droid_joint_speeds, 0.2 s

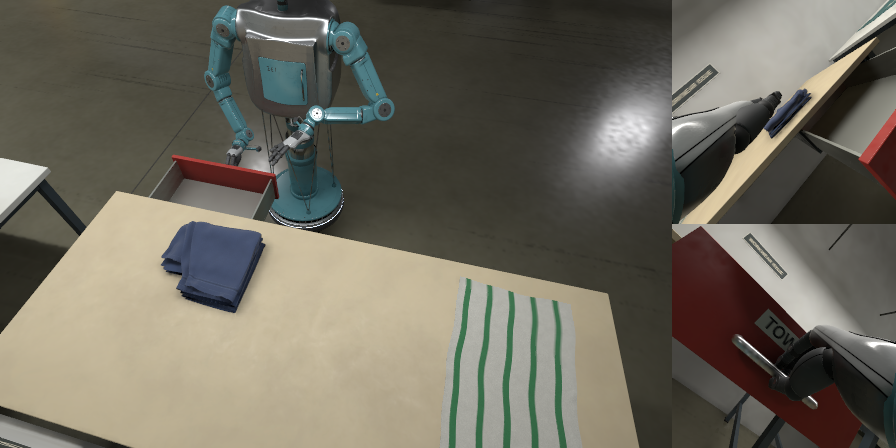R joints -2 29 -59 70 75 66 -37, 352 -221 698, 79 -1 -62, 62 0 79, 4, tips 16 33 124, 22 52 125, 6 53 125. L joints 13 38 -54 128 156 54 -122, 411 90 890, 46 -16 -87, -82 29 -49, 30, tips 55 -104 74, 27 -144 97, 4 -153 102. Torso joints 339. Base. Camera 1438 551 1951, -59 -14 -80, -25 97 1

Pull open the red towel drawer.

[0.00, 0.00, 0.00, 0.01, 0.00, 0.00, -0.02, 1.00, 0.000, 0.000, 0.000, 0.000, 0.000, 0.000, 0.000, 0.000, 0.000, -0.01, 0.01, 0.01, 0.01, 0.00, -0.01, 0.01, 0.69, 0.000, 0.000, 0.000, 0.000, 0.000, 0.000, 0.000, 0.000, 0.000, 0.000, -0.072, 0.000, 0.01]
